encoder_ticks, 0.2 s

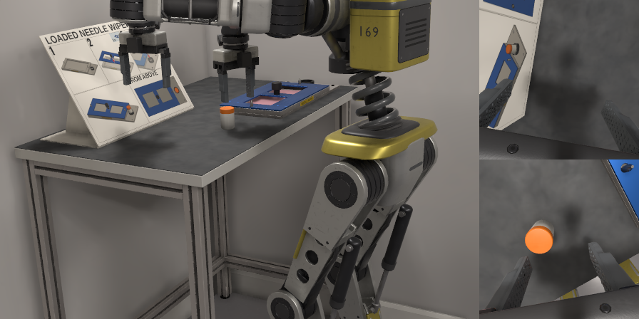R joints 97 12 -104 105 -87 76 -76, 355 17 86, 0 0 -100, -21 -98 0, 70. L joints 98 40 -98 89 96 -87 -31, 493 198 141, 0 0 -100, -98 -19 0, 110. Torso joints 428. Base. Camera -816 1357 485, 63 -72 -31, -76 -65 -4
3150,2181,865,3241,1061,2915,1185,70,3160,2508,935,3065,3141,1053,1700,110,428,0,0,2048

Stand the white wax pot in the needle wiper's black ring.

3132,2142,868,3164,1062,2916,1148,70,3159,2508,935,3066,3140,1054,1700,110,429,0,0,2048
